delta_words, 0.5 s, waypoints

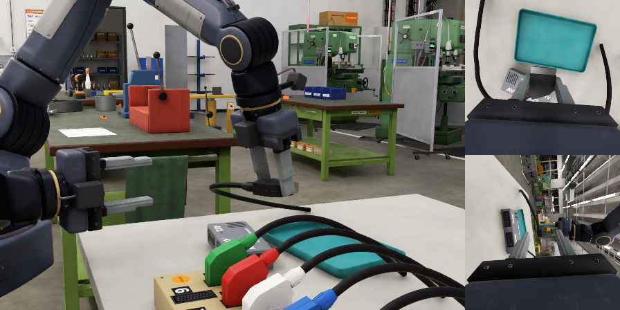R -133 171 770, 82 0 57, 0 -100 0, 50. L 69 184 815, 21 97 15, 58 0 -82, 46. Camera 1105, 0 17 99, 100 0 0

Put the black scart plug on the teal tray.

R up 1 tipaway 0 L right 99 down 46 away 5 cw 1 close 10
